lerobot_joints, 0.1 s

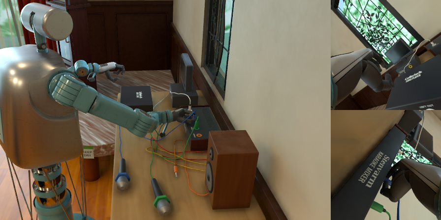R joints 61 20 -85 63 -36 -62 30, 696 -235 79, 62 -78 -13, 79 62 7, 1, tips 15 35 105, 18 58 108, 7 45 63. L joints 12 33 -7 126 20 -43 16, 544 232 192, 64 -17 -75, -72 19 -67, 14, tips 17 -27 106, 17 -67 108, 6 -43 74. Torso joints 303. Base. Camera -312 -1253 862, 55 70 -46, 79 -62 1
{"right_j1.pos": 60.6, "right_j2.pos": 20.1, "right_j3.pos": -84.6, "right_j4.pos": 62.9, "right_j5.pos": -36.4, "right_j6.pos": -61.9, "right_j7.pos": 30.4, "right_grip.pos": 1, "right_thumb_x.pos": 15.2, "right_thumb_y.pos": 35.4, "right_thumb_z.pos": 104.8, "right_index_x.pos": 18.3, "right_index_y.pos": 57.9, "right_index_z.pos": 108.2, "right_middle_x.pos": 6.6, "right_middle_y.pos": 45.0, "right_middle_z.pos": 63.2, "left_j1.pos": 12.2, "left_j2.pos": 32.9, "left_j3.pos": -7.5, "left_j4.pos": 125.6, "left_j5.pos": 20.1, "left_j6.pos": -43.0, "left_j7.pos": 16.4, "left_grip.pos": 14, "left_thumb_x.pos": 16.7, "left_thumb_y.pos": -26.8, "left_thumb_z.pos": 106.0, "left_index_x.pos": 17.4, "left_index_y.pos": -67.4, "left_index_z.pos": 108.0, "left_middle_x.pos": 6.4, "left_middle_y.pos": -43.2, "left_middle_z.pos": 74.0, "t1.pos": 302.7, "forward.pos": 0.0, "left.pos": 0.0, "turn_left.pos": 0.0}

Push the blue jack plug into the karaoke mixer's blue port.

{"right_j1.pos": 59.9, "right_j2.pos": 19.5, "right_j3.pos": -85.1, "right_j4.pos": 60.9, "right_j5.pos": -36.9, "right_j6.pos": -61.0, "right_j7.pos": 31.6, "right_grip.pos": 0, "right_thumb_x.pos": 19.6, "right_thumb_y.pos": 52.0, "right_thumb_z.pos": 95.2, "right_index_x.pos": 22.5, "right_index_y.pos": 39.2, "right_index_z.pos": 95.9, "right_middle_x.pos": 6.7, "right_middle_y.pos": 44.2, "right_middle_z.pos": 63.8, "left_j1.pos": 12.6, "left_j2.pos": 32.7, "left_j3.pos": -7.7, "left_j4.pos": 125.4, "left_j5.pos": 20.1, "left_j6.pos": -43.2, "left_j7.pos": 16.4, "left_grip.pos": 14, "left_thumb_x.pos": 16.7, "left_thumb_y.pos": -26.7, "left_thumb_z.pos": 106.0, "left_index_x.pos": 17.7, "left_index_y.pos": -67.1, "left_index_z.pos": 107.9, "left_middle_x.pos": 6.4, "left_middle_y.pos": -43.1, "left_middle_z.pos": 74.3, "t1.pos": 302.3, "forward.pos": -0.1, "left.pos": 0.0, "turn_left.pos": 0.0}
